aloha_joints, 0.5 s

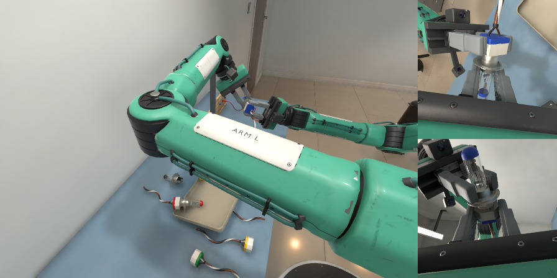R joints 47 17 -61 93 -15 18 -20, 596 151 1019, 20 92 32, 5 32 -95, 31. L joints 92 37 -86 79 124 -87 21, 634 141 1021, -28 -50 -82, 29 77 -57, 20. Torso joints 592. Camera 102 514 1353, 73 -30 -62, -39 -92 -1
[1.600, 0.648, -1.502, 1.383, 2.165, -1.518, 0.358, 0.18, 0.812, 0.302, -1.072, 1.624, -0.268, 0.315, -0.355, 0.28, 0.592]

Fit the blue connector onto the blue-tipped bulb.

[1.599, 0.650, -1.504, 1.392, 2.174, -1.535, 0.359, 0.00, 0.822, 0.314, -1.068, 1.629, -0.304, 0.280, -0.390, 0.00, 0.592]
